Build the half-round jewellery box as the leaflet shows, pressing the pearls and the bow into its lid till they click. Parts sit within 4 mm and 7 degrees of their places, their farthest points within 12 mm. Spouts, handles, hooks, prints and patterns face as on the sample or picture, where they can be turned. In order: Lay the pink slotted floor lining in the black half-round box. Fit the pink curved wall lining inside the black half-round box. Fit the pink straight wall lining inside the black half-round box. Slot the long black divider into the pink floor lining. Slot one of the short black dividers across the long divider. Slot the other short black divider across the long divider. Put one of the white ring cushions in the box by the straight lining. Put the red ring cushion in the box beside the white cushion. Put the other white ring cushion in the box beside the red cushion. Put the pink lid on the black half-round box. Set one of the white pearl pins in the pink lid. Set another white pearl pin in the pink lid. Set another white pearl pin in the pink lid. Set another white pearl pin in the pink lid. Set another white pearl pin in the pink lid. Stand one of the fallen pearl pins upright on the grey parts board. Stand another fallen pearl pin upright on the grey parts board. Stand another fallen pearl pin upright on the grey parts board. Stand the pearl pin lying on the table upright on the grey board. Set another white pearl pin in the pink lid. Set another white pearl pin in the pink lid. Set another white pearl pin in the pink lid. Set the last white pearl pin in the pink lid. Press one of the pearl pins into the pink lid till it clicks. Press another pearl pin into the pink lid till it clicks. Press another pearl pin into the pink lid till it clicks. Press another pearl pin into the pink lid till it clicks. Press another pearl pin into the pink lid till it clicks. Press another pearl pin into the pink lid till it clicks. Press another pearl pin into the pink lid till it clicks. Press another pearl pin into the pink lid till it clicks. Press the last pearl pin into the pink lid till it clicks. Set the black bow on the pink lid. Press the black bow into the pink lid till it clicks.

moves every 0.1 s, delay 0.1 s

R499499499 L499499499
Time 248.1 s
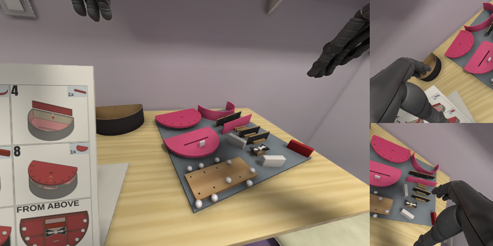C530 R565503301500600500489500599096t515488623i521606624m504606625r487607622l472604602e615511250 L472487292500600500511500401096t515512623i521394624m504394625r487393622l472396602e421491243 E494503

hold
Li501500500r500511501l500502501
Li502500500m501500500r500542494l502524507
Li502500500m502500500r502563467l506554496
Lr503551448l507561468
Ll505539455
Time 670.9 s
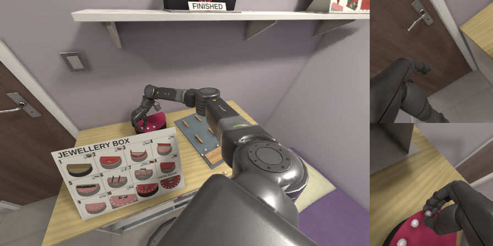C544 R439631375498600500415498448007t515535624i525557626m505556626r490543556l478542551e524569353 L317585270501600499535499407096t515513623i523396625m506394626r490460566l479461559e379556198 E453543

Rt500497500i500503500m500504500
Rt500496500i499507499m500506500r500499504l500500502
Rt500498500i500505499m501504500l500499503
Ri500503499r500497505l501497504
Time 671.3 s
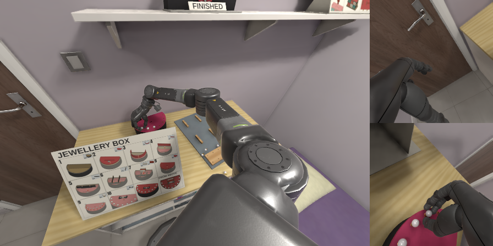C544 R439632375499600500415499448016t515531624i524562626m506562626r490542558l478541552e524569353 L317585270501600499535499407096t515513623i523396625m506394626r490460566l479461559e379556198 E453543

Rr500499505l501498505
Ri500499500r500499505l500500503
Rr500501503l500500503
Rr500500502
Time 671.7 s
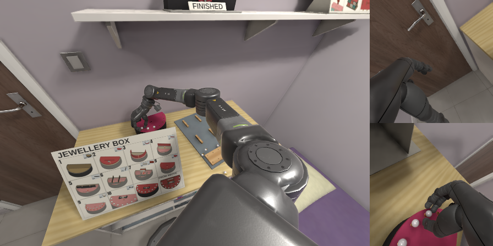C544 R439632375498600500415499448017t515531624i524563625m506563626r490540564l478539557e524569353 L317585270501600499535499407096t515513623i523396625m506394626r490460566l479461559e379556198 E453543

hold
R501495499l501500501
R501488499
R508482499500501500500
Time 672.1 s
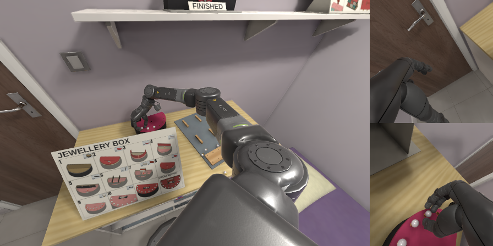C544 R439631375498600500415499448017t515531624i524563625m506563626r490540566l479539559e524568353 L317585270501600499535499407096t515513623i523396625m506394626r490460566l479461559e379556198 E453543

R518479497500503500500
R534482495500506500500
R547489492500509500500
R556495491499510500500
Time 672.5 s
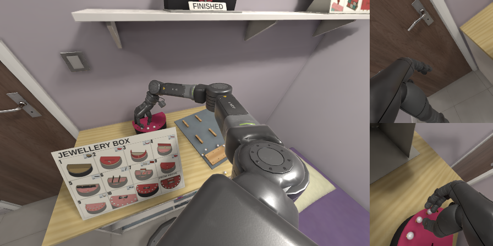C544 R448623374499600500412499453017t515531624i524563625m506563626r490540566l479539559e534564355 L317585270501600499535499407096t515513623i523396625m506394626r490460566l479461559e380556198 E453543

R559497490499511500500
R558497491500510500500
R557498491500510499500
R557499491499510499500
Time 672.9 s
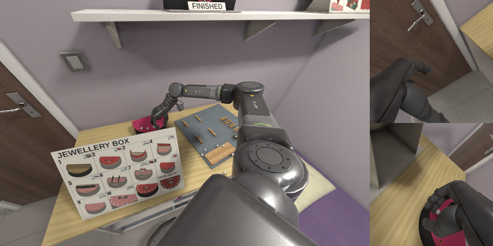C544 R471622371498600500406499467017t515531624i524563625m506563626r490540566l479539559e560561351 L316585270501600499535499407096t515513623i523396625m506394626r490460566l479461559e379556198 E453543

R557500491499511500500
R558502490499511500500
R558504490500510499500
R557506490500510499500
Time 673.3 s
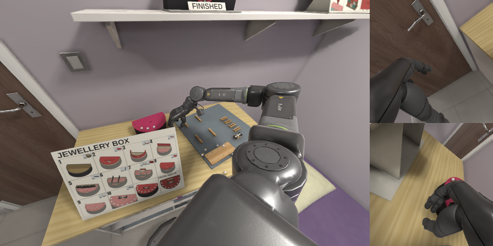C544 R495623367499600500402499481017t515531624i524563625m506563626r490540566l479539559e582556341 L316585270501600499535499407096t515513623i523396625m506394626r490460566l479461559e379556199 E453543

R556508491500510500500
R557509491500510500500
R557511490500510499500e530486464
R555512490500510499500
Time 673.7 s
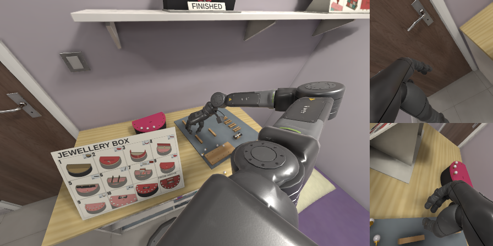C544 R518627364499600500400499496017t515531624i524563625m506563626r490540566l479539559e597548328 L316585270501600499535499407096t515513623i523396625m506394626r490460566l479461559e379556199 E453543

R555513491499510500500
R556515491499510500500
R555514491500510500500e516496468
R553515492500510499500e515500468
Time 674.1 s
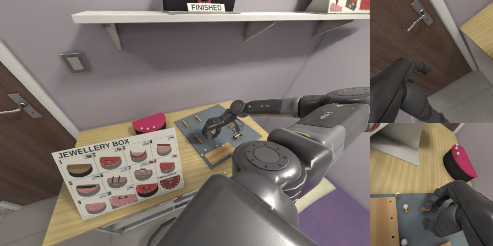C544 R540633361499600500401499510017t515531624i524563625m506563626r490540566l479539559e606545314 L316586270501600499535499407096t515513623i523396625m506394626r490460566l479461559e379556199 E453543

R552516492500509499500e513505470
R538519494500506499500
R521524496500504500500
R506523499
